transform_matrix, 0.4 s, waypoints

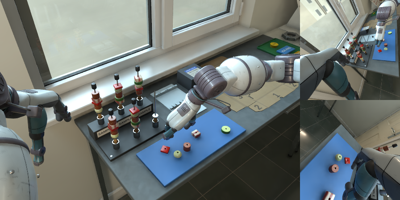R 604 -33 860, 25 -24 -94, 32 93 -15, 30, tips 24 23 135, 24 93 137, 8 55 92. L 693 384 1117, 0 0 -100, -54 84 0, 119, tips 22 14 152, 30 -130 154, 6 -130 154. Base. Camera 207 548 1576, 53 -57 -62, -75 -66 -3
right matrix: -0.912 0.325 0.252 0.604 0.266 0.933 -0.240 -0.033 -0.313 -0.152 -0.938 0.860; gripper: 0.030; thumb: 0.024 0.023 0.135; index: 0.024 0.093 0.137; middle: 0.008 0.055 0.092
left matrix: -0.843 -0.538 -0.003 0.693 -0.538 0.843 -0.001 0.384 0.003 0.001 -1.000 1.117; gripper: 0.119; thumb: 0.022 0.014 0.152; index: 0.030 -0.130 0.154; middle: 0.006 -0.130 0.154
base: 0.000 0.000 0.000

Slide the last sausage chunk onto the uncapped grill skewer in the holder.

right matrix: -0.821 0.571 0.008 0.576 0.570 0.820 -0.057 -0.029 -0.039 -0.042 -0.998 0.854; gripper: 0.031
left matrix: -0.843 -0.538 -0.003 0.693 -0.538 0.843 0.000 0.384 0.002 0.001 -1.000 1.117
